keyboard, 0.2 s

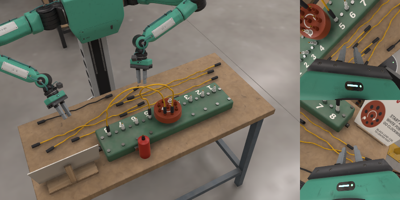R -480 1186 1039, 49 70 -53, -38 -37 -85, 25. L -100 1147 1231, -1 89 -46, -88 21 43, 25. Base. Camera 1320, -4 72 69, 100 5 0

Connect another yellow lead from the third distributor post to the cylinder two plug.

R> d9 f5 s4 i3 q4 j10 L> d22 f12 w2 i7 e4 l4
